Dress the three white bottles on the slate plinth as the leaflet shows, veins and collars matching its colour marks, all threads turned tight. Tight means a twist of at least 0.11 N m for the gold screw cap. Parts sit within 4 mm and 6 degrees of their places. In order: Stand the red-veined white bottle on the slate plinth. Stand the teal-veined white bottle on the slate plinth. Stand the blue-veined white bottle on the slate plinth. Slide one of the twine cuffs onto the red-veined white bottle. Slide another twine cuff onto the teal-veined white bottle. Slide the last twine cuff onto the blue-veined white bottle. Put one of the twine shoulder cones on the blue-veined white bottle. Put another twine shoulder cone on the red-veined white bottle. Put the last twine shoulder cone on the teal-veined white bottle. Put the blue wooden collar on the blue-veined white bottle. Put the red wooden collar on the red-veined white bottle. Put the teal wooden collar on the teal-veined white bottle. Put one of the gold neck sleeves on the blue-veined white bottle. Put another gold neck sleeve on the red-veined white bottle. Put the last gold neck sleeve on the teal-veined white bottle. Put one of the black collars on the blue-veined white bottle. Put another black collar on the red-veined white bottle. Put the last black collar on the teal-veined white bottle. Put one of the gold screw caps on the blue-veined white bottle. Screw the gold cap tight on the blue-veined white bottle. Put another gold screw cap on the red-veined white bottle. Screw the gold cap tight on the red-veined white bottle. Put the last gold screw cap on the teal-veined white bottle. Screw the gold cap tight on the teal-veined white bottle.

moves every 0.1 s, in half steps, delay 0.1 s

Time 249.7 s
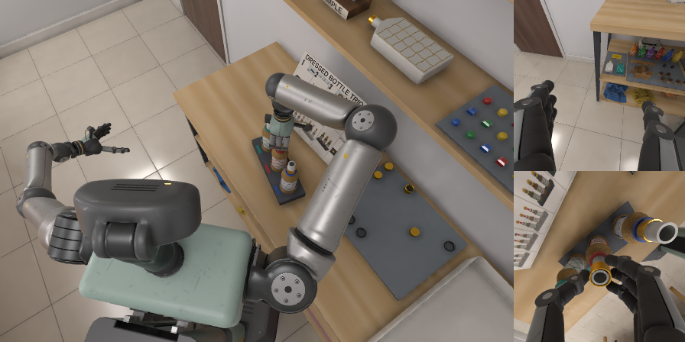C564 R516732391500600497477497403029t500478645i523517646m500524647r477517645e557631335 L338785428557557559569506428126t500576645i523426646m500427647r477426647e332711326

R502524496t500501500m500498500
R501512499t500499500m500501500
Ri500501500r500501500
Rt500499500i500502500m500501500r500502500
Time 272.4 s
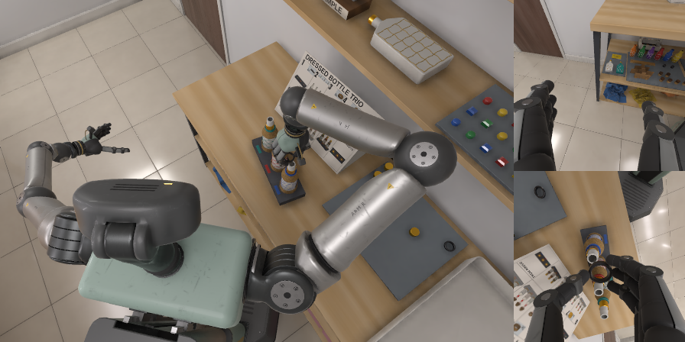C564 R522712367498600500404498472032t500476645i523519645m500526647r477518646e574622313 L338785428557557559569506428126t500576645i523426646m500427647r477426647e333710327

R506500497t500504499m500494498
Rt500503499r500501500
R504498496
hold
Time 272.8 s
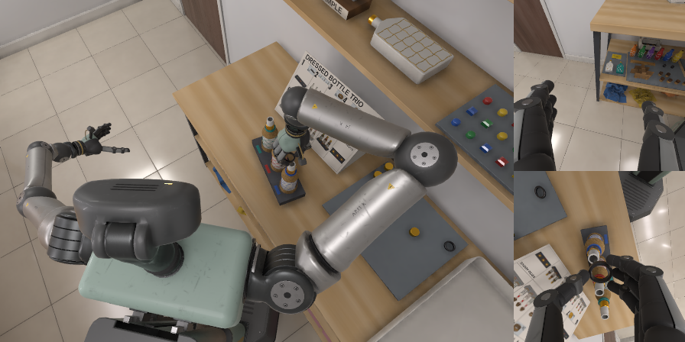C564 R523713367498600500404498472033t500476645i523519645m500526647r477519646e574622313 L338785428557557559569506428126t500576645i523426646m500427647r477426647e333710327

Rt500505499
R500500497t500507498i500499500m500493499r500499500
R504512499r500498500
R511530501
R515542502500500497500t500505499m500492498r500499500
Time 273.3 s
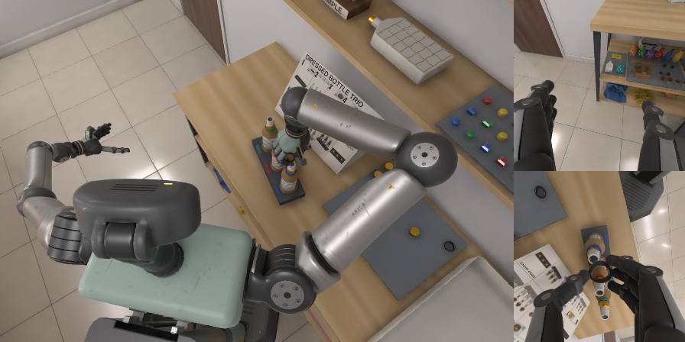C564 R523713367498600500404498472032t500477644i523518645m500527647r477519646e575622313 L338785428557557559569506428126t500576645i523426646m500427647r477426647e333710327

R517544504t500504499m500493498
R513540502t500503499i500501500r500501500e501514513
R507532499t500502500i500501501m500494499
R502526496i500502501r500502501
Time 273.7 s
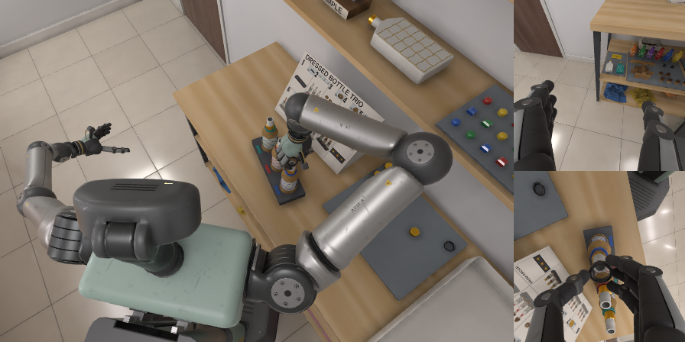C564 R526723368500600499404499472032t500477645i523518645m500527647r477518646e575626316 L338785428557557559569506428126t500576645i523426646m500427647r477426647e333710327

R502526496
R503526497m500495499r500501500
R503526497t500502499m500496499
R501520499t500501500m500498500
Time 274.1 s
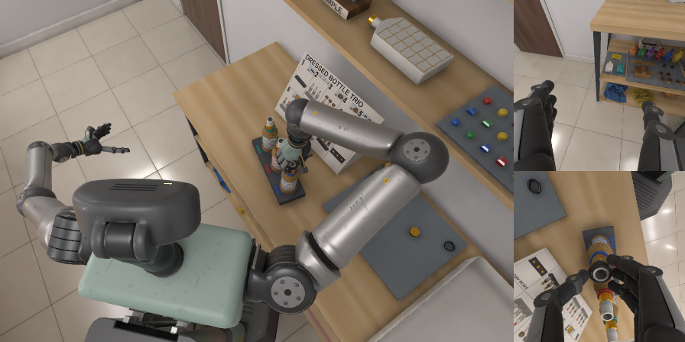C564 R526729368500600500404499472033t500475645i523519646m500526647r477519646e576629318 L338785428557557559569506428126t500576645i523426646m500427647r477426647e333710327

R500514497t500500499m500501500
Rt500499500
R502502496i500501500m500501500r500501501
Rt500498500i500502500m500501500r500502500
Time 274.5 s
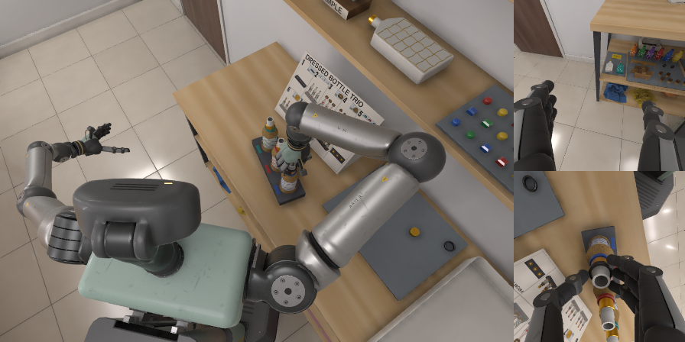C564 R526732368499600500404499472035t500475645i523520646m500527647r477519646e576631319 L338785428557557559569506428126t500576645i523426646m500427647r477426647e333710327

Rt500498500i500503500m500502500r500503500
Rt500494500i500507500m500505500r500507500
R501498499t500494500i500509500m500505499r500510500
Rm500503499
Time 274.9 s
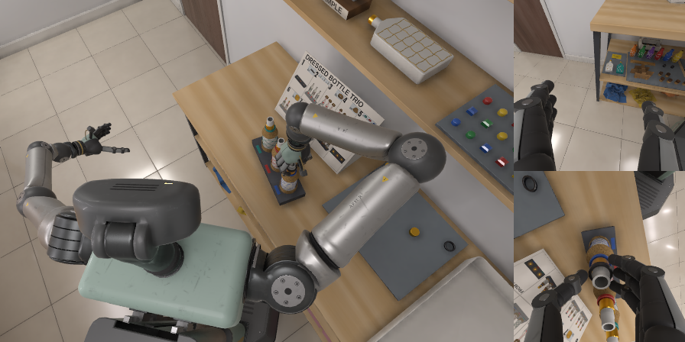C564 R526733368500600500404499472039t500473645i523523646m500529647r477522646e576631319 L338785428557557559569506428126t500576645i523426646m500427647r477426647e333710327

Rm500500499r500505500
R503492497m500498500
R503472497i500501500
R502452496t500498500i500503500m500501500r500503500
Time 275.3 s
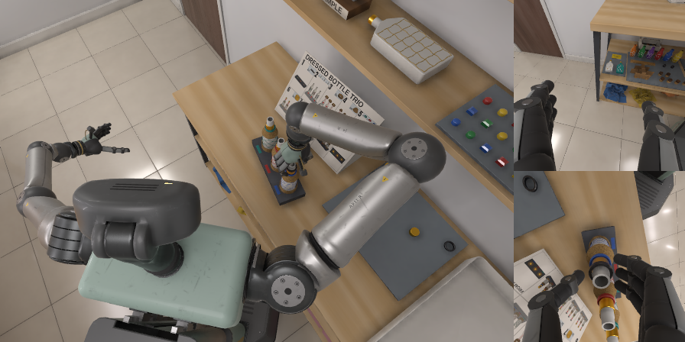C564 R526732368500600500404499472046t500468645i523530646m500532646r477530646e576631319 L338785428557557559569506428126t500576645i523426646m500427647r477426647e333710327

R510442491t500497500i500504500m500503500e500470476
R527446482i500503500
R551462467
R575480455
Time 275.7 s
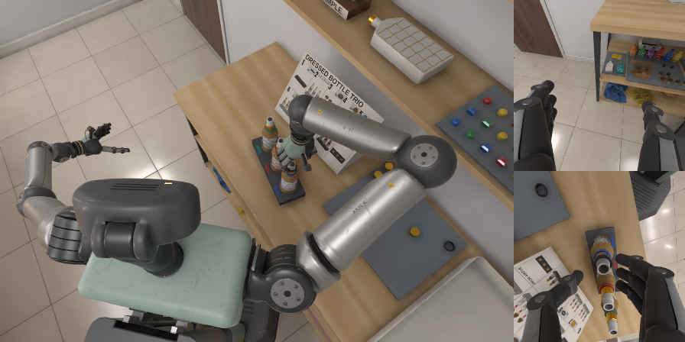C564 R529721366500600500404500472049t500466645i523533646m500533647r477532646e578626313 L338785428557557559569506428126t500576645i523426646m500427647r477426647e333710327

R592506447
R597528443e552536424
R594546443
R589556447
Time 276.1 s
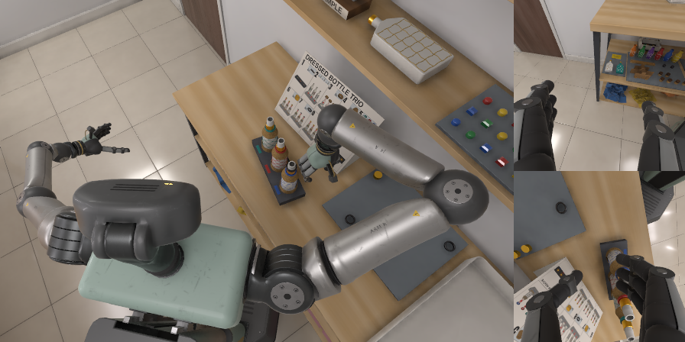C564 R548721356499600500404499472051t500465645i523533646m500534647r477533646e589631296 L338785428557557559569506428126t500576645i523426646m500427647r477426647e333710327

R584566449
R579574453
R575580457
R569584460e520578453
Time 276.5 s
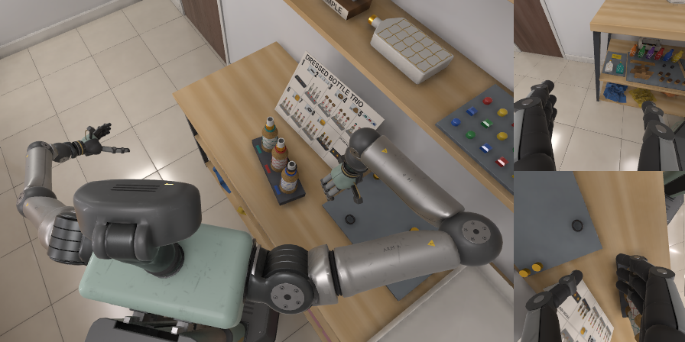C564 R567736345499600500404499472051t500465645i523533646m500534647r477533646e598646281 L338785428557557559569506428126t500576645i523426646m500427647r477426647e333710327

R565592461e517582453
R559596464500502497500e509568465
R547590471e505546479
R531578480e502528493
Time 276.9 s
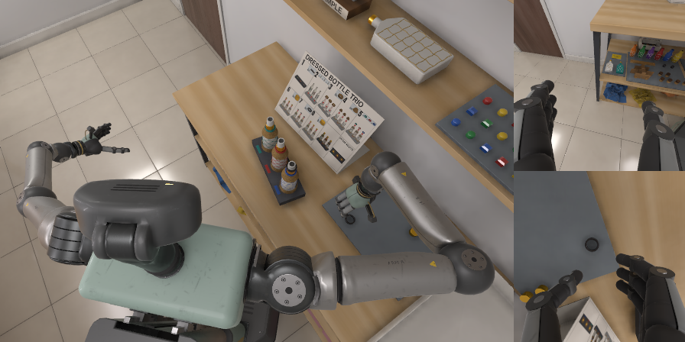C564 R581756338499600499404499472051t500465645i523533646m500534647r477533646e602662271 L338784428557557559569506428126t500576645i523426646m500427647r477426647e333710327

R515558490e501516504
R504538496501500499500e501508510
R501518499e501504507
Re501502504
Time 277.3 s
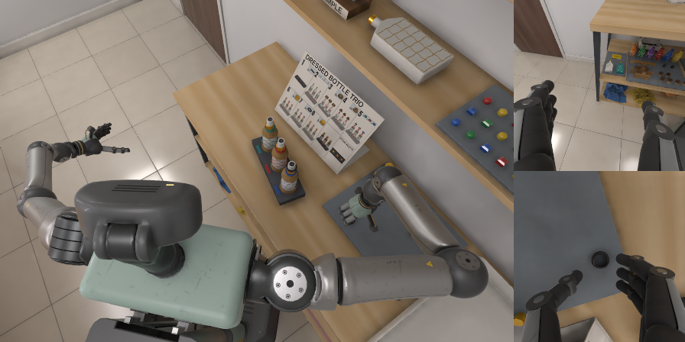C564 R585770336500600499404499472051t500465645i523533646m500534647r477533646e602666271 L338785428557557559569506428126t500576645i523426646m500427647r477426647e333711327

hold
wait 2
R499500499
hold
R496498498
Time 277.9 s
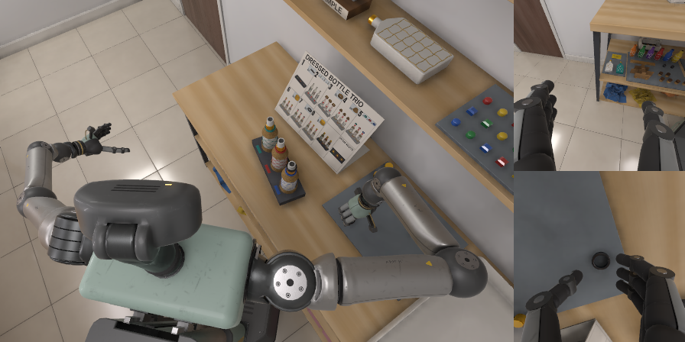C564 R585770336500600500404500472051t500465645i523533646m500534647r477533646e602667271 L338785428557557559569506428126t500576645i523426646m500427647r477426647e333710327

hold
hold
R501502499t500501500
R500516497m500499500
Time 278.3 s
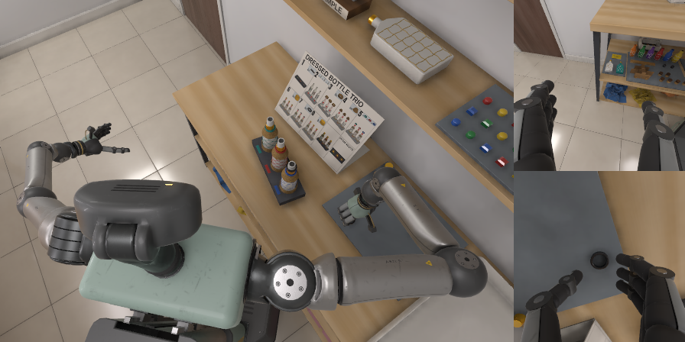C564 R584770336500600500404500472051t500465645i523533646m500534647r477533646e602667271 L338785428557557559569506428126t500576645i523426646m500427647r477426647e333710327

R500532494t500505499i500498500m500498500r500498500
R502540496t500501500i500500501m500499500r500500501e499514514 Le501498501
R501540499t500504499i500498500m500498500r500498500
R500532497t500501500i500499500r500499500
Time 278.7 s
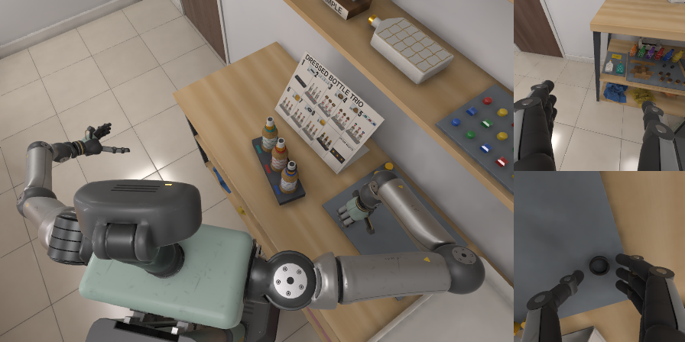C564 R584776336500600500404500472047t500468645i523532646m500533647r477532646e602668273 L338785428557557559569506428126t500576645i523426646m500427647r477426647e333710327

R500520497501500499500t500504500i500495500m500495500r500495500
Rt500504500i500495500m500492500r500495500
Ri500495500m500495500r500495500
Rt500504500i500495500m500495500r500495500
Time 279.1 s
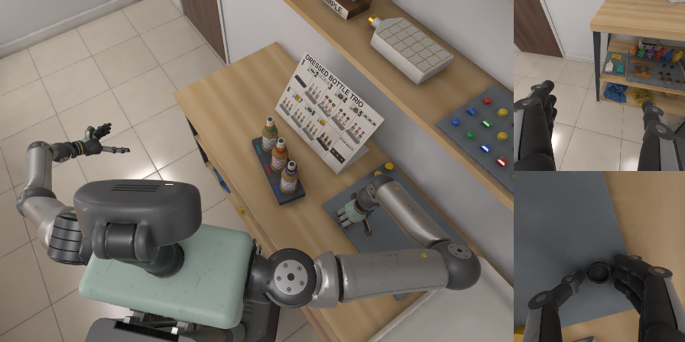C564 R584781335500600500404500472041t500470644i523530647m500529646r477529647e602670275 L338785428557557559569506428126t500576645i523426646m500427647r477426647e333710327

Rt500504500i500495500m500496500r500495500
Rt500504500i500495500m500496500
R501500499500500500500t500499500i500495500m500500501r500497500
Rt500501500i500501500m500498500r500499500
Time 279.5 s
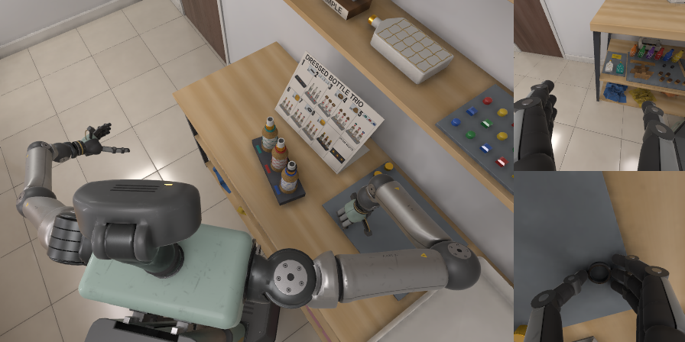C564 R584781335500600500404500472034t500474645i523526647m500525647r477524647e602670275 L338785428557557559569506428126t500576645i523426646m500427647r477426647e333710327

Rt500504499i500500499m500497499r500499499
Rt500507498i500499499m500496498r500498499
Rm500496499
R500498497i500498500m500495499r500498500
Rt500505499m500494499
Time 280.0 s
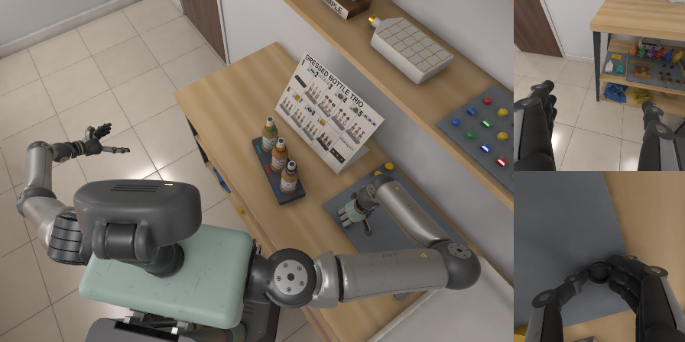C564 R584781336500600500404499472033t500475644i523524646m500526646r477521646e602670275 L338785428557557559569506428126t500576645i523426646m500427647r477426647e333710327

hold
Ri500499500m500493499
Rt500503499m500494499
R501500499500500503500t500501500m500498500
R503502500t500498501i500500501m500499500r500502501
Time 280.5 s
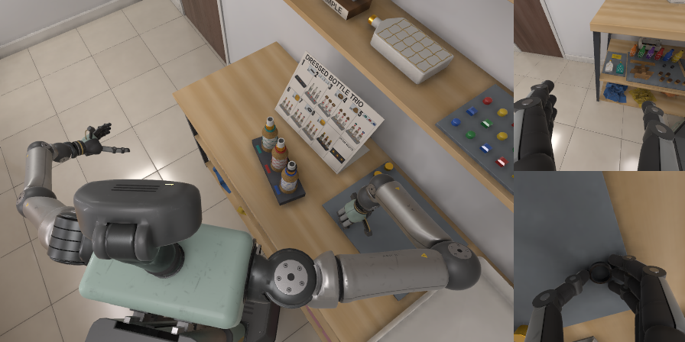C564 R584781335499600500404499472033t500476644i523522646m500526647r477520646e602670275 L338785428557557559569506428126t500576645i523426646m500427647r477426647e333710327

R501502499500500503500t500501500m500498499r500501500
R501504499t500505499i500499500m500496499r500499500
Rt500507498i500497499m500495499r500497499
hold
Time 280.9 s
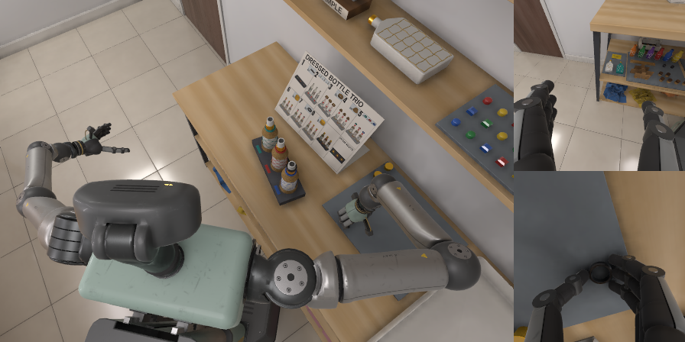C564 R585781336498600499404498472033t500476644i523522646m500527647r477520646e602670275 L338785428557557559569506428126t500576645i523426646m500427647r477426647e333710327

Rm500494499
hold
R499500499r500499500
R499478499
R497450500
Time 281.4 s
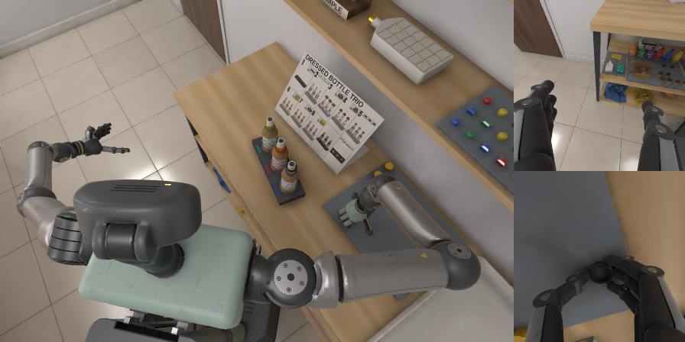C564 R584781336498600499404498472033t500477644i523520646m500527647r477518645e602670275 L338785428557557559569506428126t500576645i523426646m500427647r477426647e333710327

R490424507
R479406516
R467400529
R457400541
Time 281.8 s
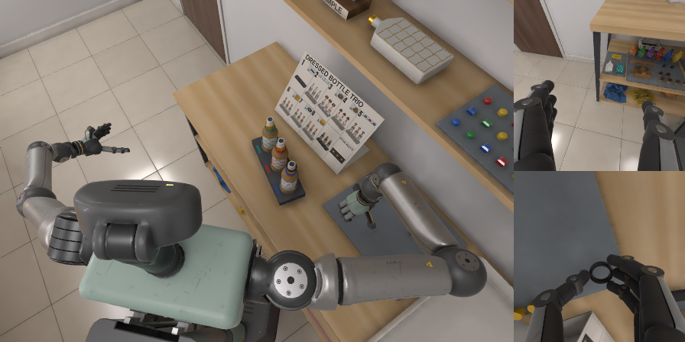C564 R581763338498600500404498472033t500477644i523520646m500527647r477517645e602667271 L338784428557557559569506428126t500576645i523426646m500427647r477426647e333710327

R449402548e494462556
R445406549499498501500e489446563
R442408552e480426571
R440412550e474410566
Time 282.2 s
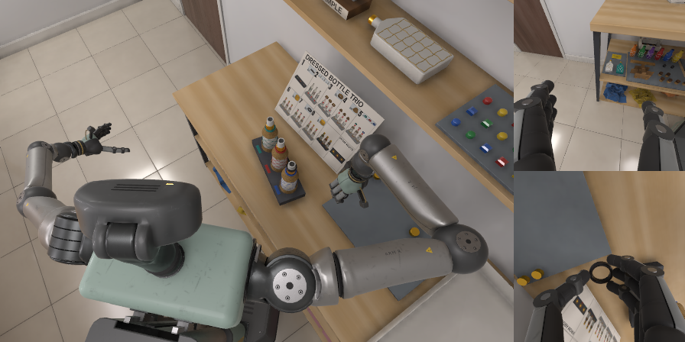C564 R570742349498600500404498472033t500477644i523520646m500527647r477517645e601659281 L338785428557557559569506428126t500576645i523426646m500427647r477426647e333710327

R440414553e465410566
R439416557e455412567
R436420560e449420567
R433426560e441422563
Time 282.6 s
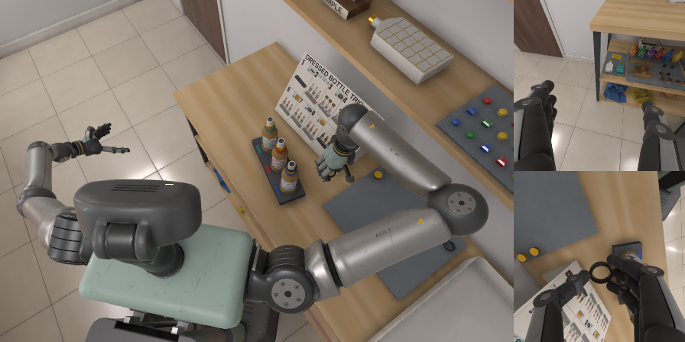C564 R556723361499600499404498472033t500477644i523520646m500527647r477517645e593640296 L338785428557557559569506428126t500576645i523426646m500427647r477426647e333710327

R431430561e436430563
R428432564e431444564
R424440568e421444565
R421450571e413450564
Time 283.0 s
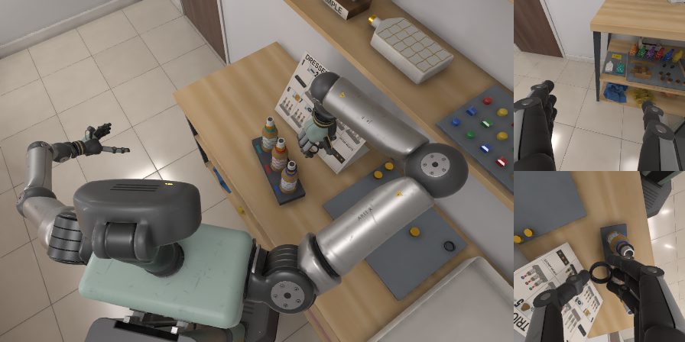C564 R540709375498600499404498472033t500477644i523520646m500527647r477517645e579625309 L338785428557557559569506428126t500576645i523426646m500427647r477426647e333710327

R421470571503500500500e417470566
R424490565
R442514549
R461532535
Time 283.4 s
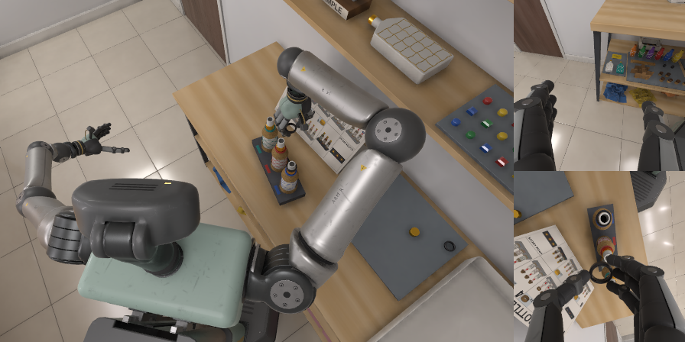C564 R522704390498600499404498472033t500477644i523520646m500527647r477517645e561617323 L338785428557557559569506428126t500576645i523426646m500427647r477426647e333710327

R482538516
R494536503
R502522496
hold
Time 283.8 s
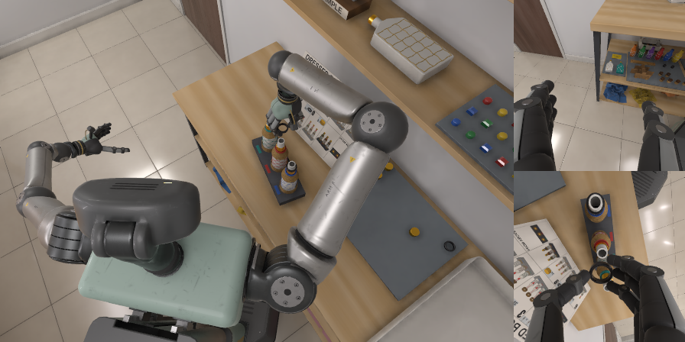C564 R518712393498600499404498472033t500477644i523520646m500527647r477517645e557621330 L338785428557557559569506428126t500576645i523426646m500427647r477426647e333710327

hold
hold
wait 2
R504498496
hold
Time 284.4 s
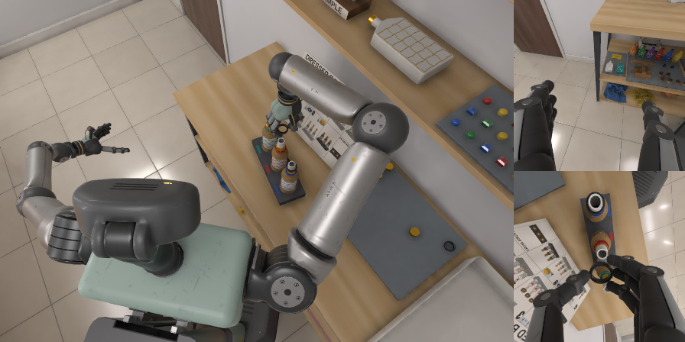C564 R518712393498600500404498472033t500477644i523520646m500527647r477517645e558622330 L338785428557557559569506428126t500576645i523426646m500427647r477426647e333710327

hold
hold
R499520493
R498540489499500501500
R498548486500500503500
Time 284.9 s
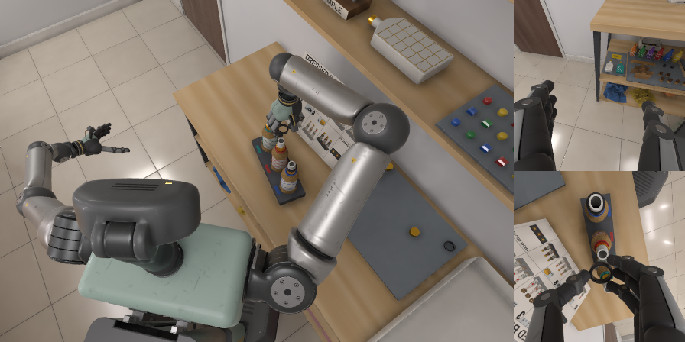C564 R518714393498600500404498472033t500477644i523520646m500527647r477517645e558623330 L338785428557557559569506428126t500576645i523426646m500427647r477426647e333710327

R498544486500500503500
R501538489500500503500e504516507
R500530494
R500524497
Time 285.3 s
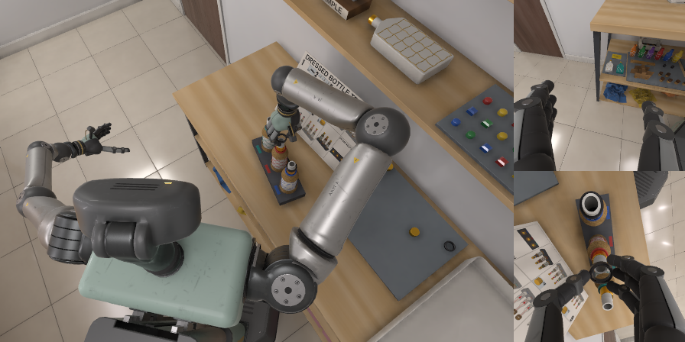C564 R518724391496600499404496472033t500477644i523520646m500527647r477517645e561628331 L338785428557557559569506428126t500576645i523426646m500427647r477426647e333710327

R502526496
R503526497
R503526497t500504499m500494499
R503518497t500501500m500498500
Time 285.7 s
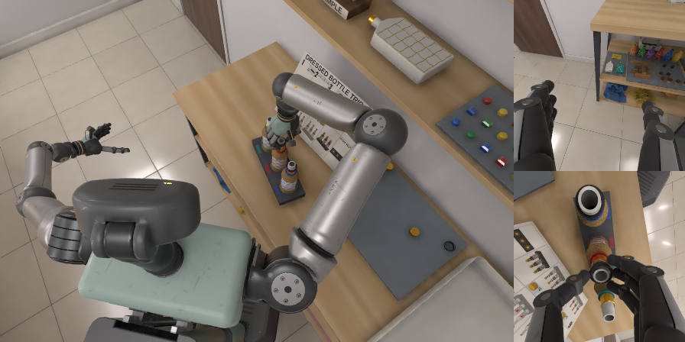C564 R517730391496600499404496472033t500477644i523520646m500527647r477517645e561631333 L338785428557557559569506428126t500576645i523426646m500427647r477426647e333710327

R502510496t500499500m500501500
Ri500501500r500501500
R500500497t500499500i500502500m500501500r500502500
Rt500499500m500501500
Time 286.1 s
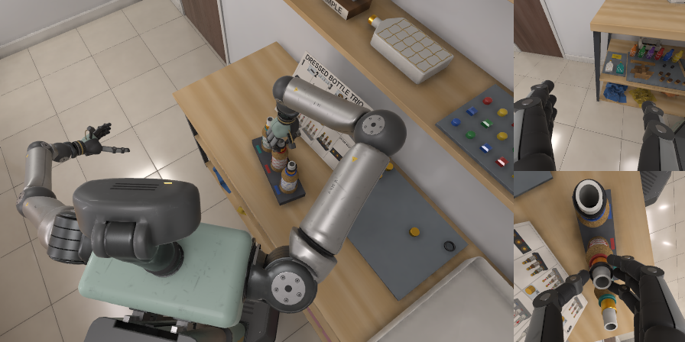C564 R518733391496600499404496472035t500476644i523520646m500529647r477517645e561632333 L338785428557557559569506428126t500576645i523426646m500427647r477426647e333710327

Rt500496500i500504500m500503500r500504500
Rt500493500i500508500m500505499r500509500
Ri500508501r500510501
Rt500495501m500502500
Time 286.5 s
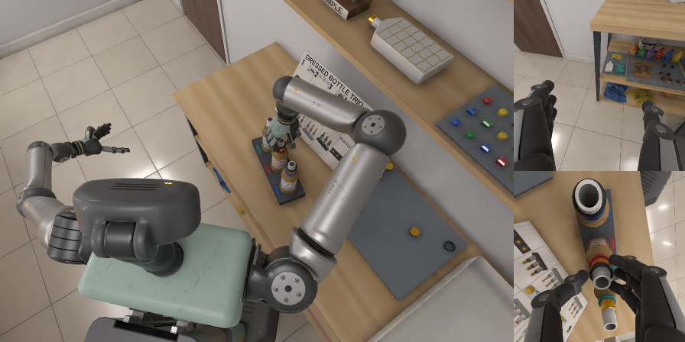C564 R517733391496600499404496472040t500473644i523524646m500531647r477522645e561632333 L338785428557557559569506428126t500576645i523426646m500427647r477426647e333710327

R503496497m500499500r500505501
R501476499i500502500m500497500
R500452497t500498500i500502500m500498500r500502500
R506432495500506500500t500497500i500504500m500501500r500504500
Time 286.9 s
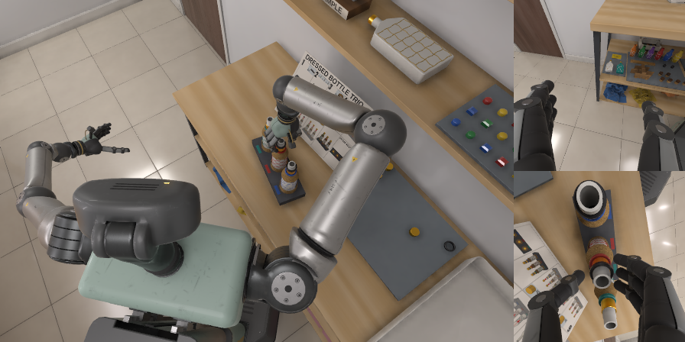C564 R517731391496600499404496472046t500468645i523530646m500532647r477529647e561632333 L338785428557557559569506428126t500576645i523426646m500427647r477426647e333710327

R515428492500514500500t500497500
R532448488500518497500e508474476
R551478479500518497500e521488473
R570514470500518500500e541510468
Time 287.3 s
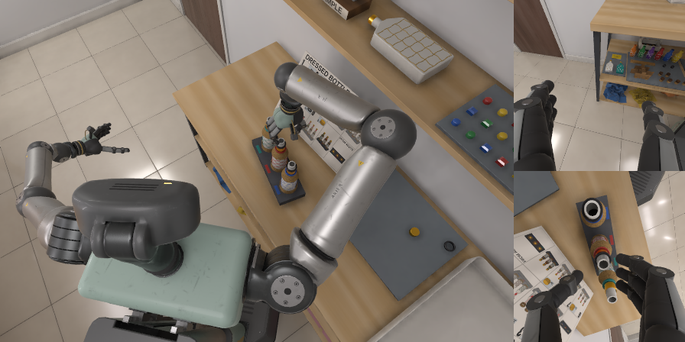C564 R521717390497600500402497480049t500466645i523533646m500533647r477533646e563625328 L338785428557557559569506428126t500576645i523426646m500427647r477426647e333710327

R587544462500518500500
R594560459501516499500
R593566457501514499500
R590566457500512497500e557554462
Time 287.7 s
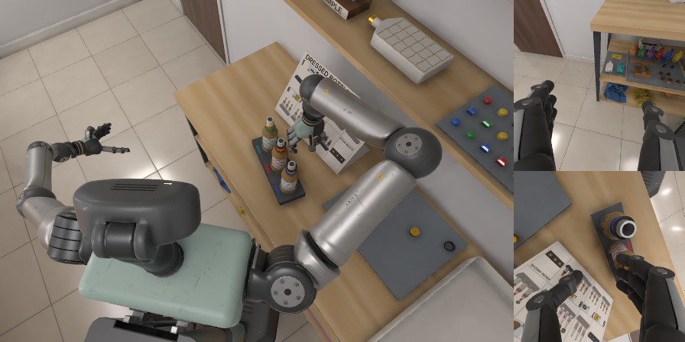C564 R539725383498600501400498493050t500466645i523533646m500533647r477533646e575630319 L338785428557557559569506428126t500576645i523426646m500427647r477426647e333710326

R592566456500510497500
R593564454500510500500
R595562450500510500500e548560446
R595560450501508499500
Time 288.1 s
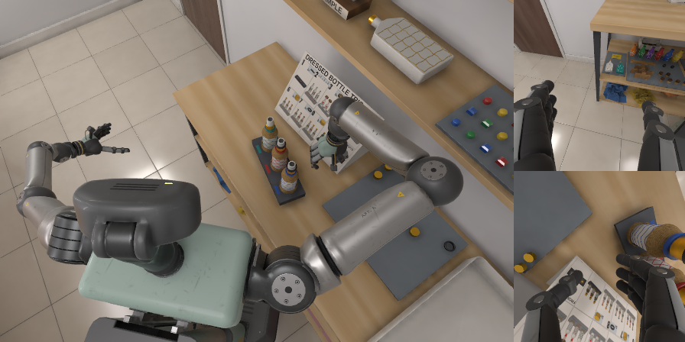C564 R559740374498600501400498502050t500466645i523533646m500533647r477533646e588641309 L338785428557557559569506428126t500576645i523426646m500427647r477426647e333710327

R595556450501508499500e537554443
R596552449500508497500e532550442
R598550445500508497500e526546442
R598546445501508499500e522546440
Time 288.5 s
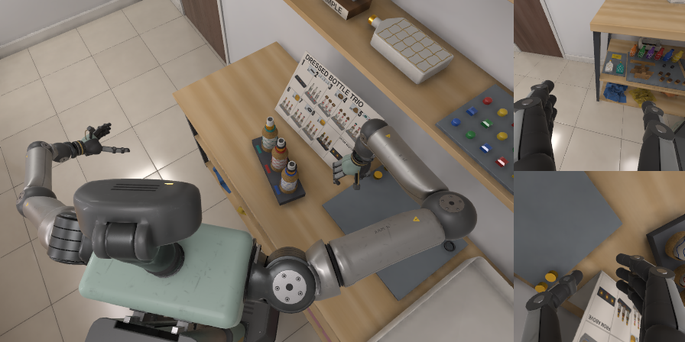C564 R580752364499600501400499508050t500466645i523533646m500533647r477533646e597654295 L338785428557557559569506428126t500576645i523426646m500427647r477426647e333710327

R601540445501508499500e516534446
R600536443500506497500e511528452
R603532441500506497500e508528455
R601526439500506500500
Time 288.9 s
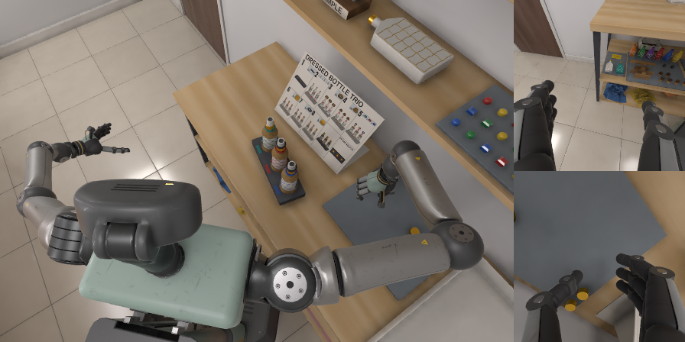C564 R602762352500600502401499514050t500466645i523533646m500533647r477533646e601662282 L338785428557557559569506428126t500576645i523426646m500427647r477426647e333710327

R604520436500508500500
R603514435500506497500
R603510435500506497500
R604504434500506497500
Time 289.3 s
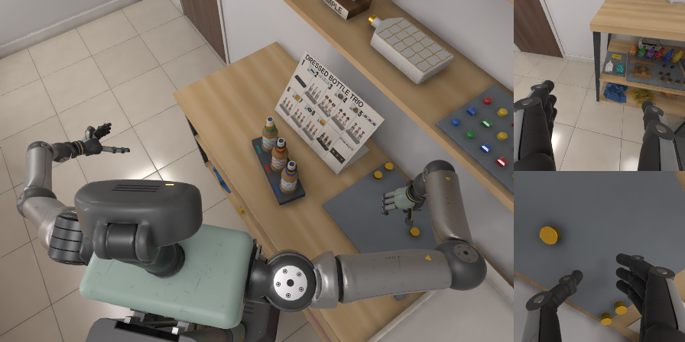C564 R625767339499600502402499518050t500466645i523533646m500533647r477533646e602666273 L338784428557557559569506428126t500576645i523426646m500427647r477426647e333710327

R603496432500506497500
R599490433
R599486431499504499500
R596482433499506499500
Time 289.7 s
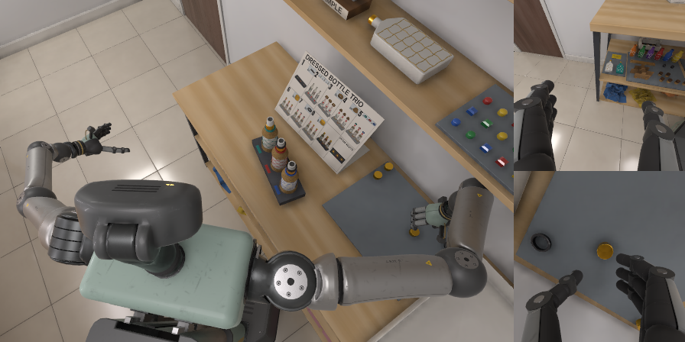C564 R648767325500600503403499522050t500466645i523533646m500533647r477533646e602667271 L338784428557557559569506428126t500576645i523426646m500427647r477426647e333710327

R592482434499506499500
R574492445
R556504461500502497500
R534518478e489540548
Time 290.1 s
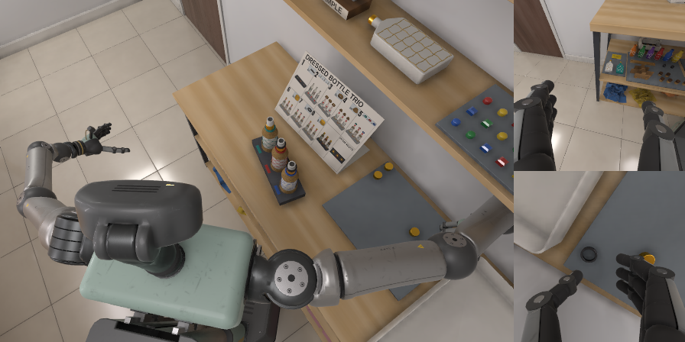C564 R666765312499600503403499526050t500466645i523533646m500533647r477533646e601670282 L338784428557557559569506428126t500576645i523426646m500427647r477426647e333710327

R513528491e491536529
R503522497
hold
hold
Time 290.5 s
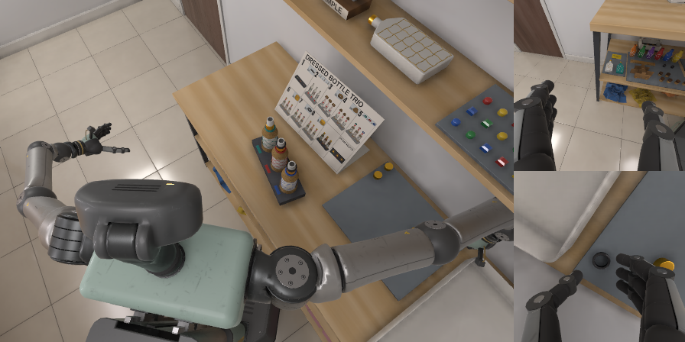C564 R671770310500600503404499527050t500466645i523533646m500533647r477533646e599677288 L338785428557557559569506428126t500576645i523426646m500427647r477426647e333710327

hold
hold
hold
R496498498
R494498500
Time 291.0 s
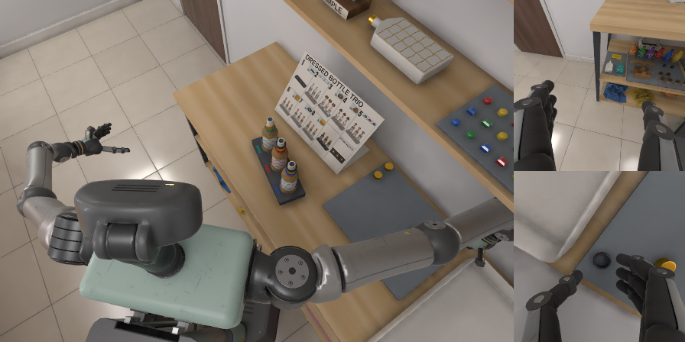C564 R671770310500600503404500527050t500466645i523533646m500533647r477533646e599677288 L338785428557557559569506428126t500576645i523426646m500427647r477426647e333710327

hold
hold
R496518501501500499500t500501500i500499500m500499500r500499500
R493536504t500502500
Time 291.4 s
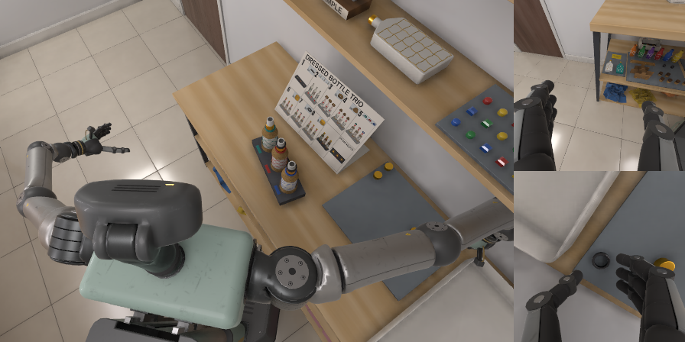C564 R671770310500600503404500527050t500466645i523533646m500533647r477533646e599676288 L338784428557557559569506428126t500576645i523426646m500427647r477426647e333710327

R494542503t500506499i500497500m500497500r500497500
R497540503503500500500t500503500
R500530500t500505500i500494500m500495500r500494500
R499518499t500504500m500495500
